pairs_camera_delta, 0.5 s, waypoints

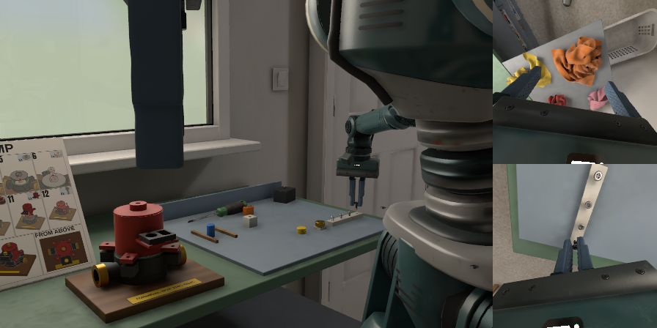R 306 104 1352, 0 98 18, -94 -6 33, 10. L -47 -20 278, 0 99 17, 12 17 -98, 110. Base. Camera 393, 0 -99 -17

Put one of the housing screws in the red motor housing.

R: position x=-128 y=-42 z=-148 rotation rx=-0.1 ry=+2.7 rz=+0.6 grip=-3 | L: position x=+0 y=+0 z=+0 | base forward=+0 left=+0 turn_left=+0.0
